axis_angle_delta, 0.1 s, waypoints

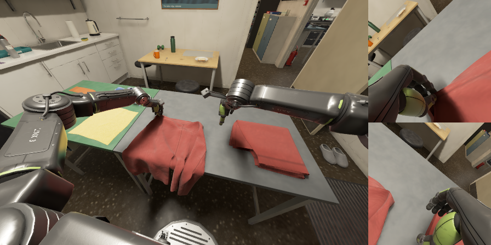R 564 -35 949, 1 1 -100, 100 3 1, 50, tips 15 14 124, 21 79 125, 4 79 125, -13 80 122, -28 82 109. L 634 328 832, 1 -1 -100, -100 8 -1, 0, tips 18 -47 121, 23 -58 126, 3 -51 123, -12 -50 122, -28 -52 109. Base. Head 15 44. Camera 103 23 1332, 70 19 -69, 26 -97 0

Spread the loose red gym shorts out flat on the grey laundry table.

right position: -2.1 -2.9 1.4; rotation: -0.11 0.54 -0.84 0.9; gripper: 5.1; thumb: 0.0 0.0 0.0; index: 0.0 0.0 0.0; middle: 0.0 0.1 0.0; ring: 0.0 0.0 0.0; little: 0.0 -0.1 0.0
left position: 0.0 0.1 0.0; rotation: 0.44 0.89 0.13 0.4; thumb: 0.3 -3.1 -1.9; index: -0.3 2.4 -1.2; middle: 0.1 0.6 -0.4; ring: 0.0 -0.1 0.0; little: 0.0 0.0 0.0
